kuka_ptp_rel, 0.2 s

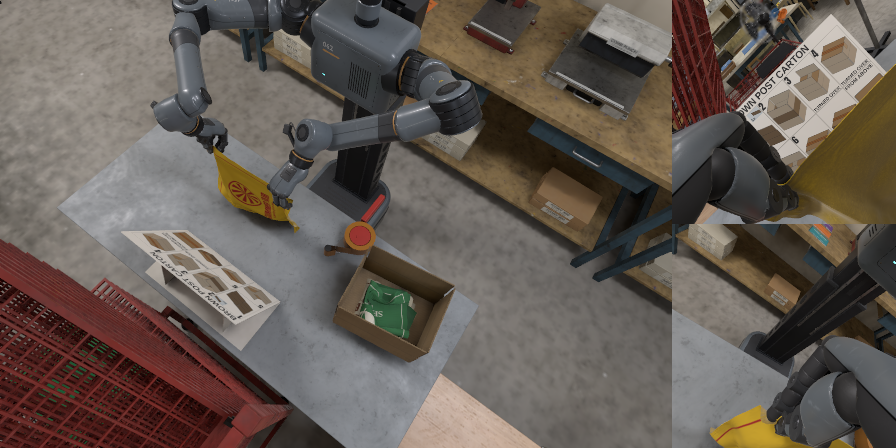R joints 74 65 -62 100 117 -105 -117, 516 -210 301, 20 0 -98, -97 15 -20, 0, tips 10 41 123, 23 44 123, 6 54 127, -13 48 121. L joints 124 62 -127 135 50 -52 107, 522 67 301, 7 6 -100, -99 11 -7, 0, tips 16 -40 124, 24 -50 125, 6 -48 125, -13 -48 121. Torso joints 737. Base. Camera 907 447 1299, -37 -19 -91, -58 81 7

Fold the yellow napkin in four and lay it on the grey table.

R: PTP_REL {A1 -0.23, A2 -1.74, A3 -0.58, A4 -2.68, A5 -1.42, A6 0.02, A7 -1.39}
L: PTP_REL {A1 -3.12, A2 -0.41, A3 1.17, A4 -2.01, A5 -1.88, A6 0.19, A7 -0.10}
